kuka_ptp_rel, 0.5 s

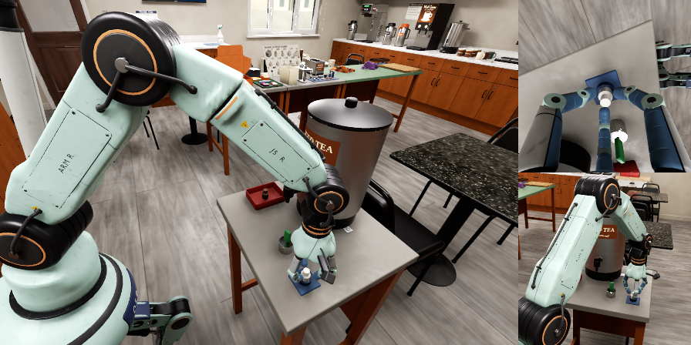R joints 20 24 99 5 46 -157, 458 -170 846, 1 -1 -100, -70 71 -1, 31, tips 0 -23 146, 21 12 147, -21 12 147. Torso joints 174. Camera 211 -436 1365, 32 76 -57, 93 -37 3

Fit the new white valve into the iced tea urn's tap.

GRIP(13.6)
SET_thumb({thumb_x 0.0, thumb_y 8.4, thumb_z 0.3})
SET_index({index_x -7.9, index_y -4.4, index_z 0.1})
SET_middle({middle_x 8.5, middle_y -5.1, middle_z 0.2})
